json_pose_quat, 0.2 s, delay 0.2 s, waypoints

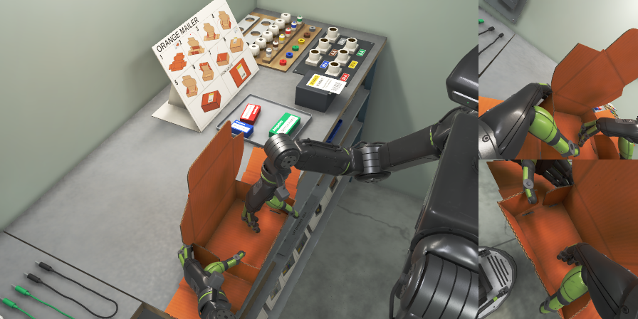R 416 -55 857, -38 -20 -90, 79 43 -43, 93, tips 16 -14 122, 20 93 127, 4 96 125, -12 94 122, -27 95 107. L 491 104 889, 5 -98 -19, -100 -7 6, 96, tips 20 17 120, 21 -111 121, 4 -112 122, -12 -113 118, -28 -110 98. Base. Camera 119 696 1797, 34 -66 -67, -89 -46 0
{"right": {"position": [0.416, -0.055, 0.857], "rotation": [0.114, -0.500, -0.838, 0.187], "gripper": 0.093, "thumb": [0.016, -0.014, 0.122], "index": [0.020, 0.093, 0.127], "middle": [0.004, 0.096, 0.125], "ring": [-0.012, 0.094, 0.122], "little": [-0.027, 0.095, 0.107]}, "left": {"position": [0.491, 0.104, 0.889], "rotation": [0.453, 0.577, -0.512, 0.448], "gripper": 0.096, "thumb": [0.020, 0.017, 0.120], "index": [0.021, -0.111, 0.121], "middle": [0.004, -0.112, 0.122], "ring": [-0.012, -0.113, 0.118], "little": [-0.028, -0.110, 0.098]}, "base": [0.000, 0.000, 0.000]}

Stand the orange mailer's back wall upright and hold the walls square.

{"right": {"position": [0.413, -0.057, 0.848], "rotation": [0.117, -0.498, -0.837, 0.196], "gripper": 0.095, "thumb": [0.016, -0.010, 0.123], "index": [0.021, 0.099, 0.125], "middle": [0.004, 0.098, 0.125]}, "left": {"position": [0.487, 0.103, 0.882], "rotation": [0.452, 0.577, -0.515, 0.445], "thumb": [0.013, 0.017, 0.119], "index": [0.021, -0.109, 0.122], "ring": [-0.012, -0.107, 0.121], "little": [-0.028, -0.105, 0.102]}, "base": [0.001, 0.000, 0.000]}
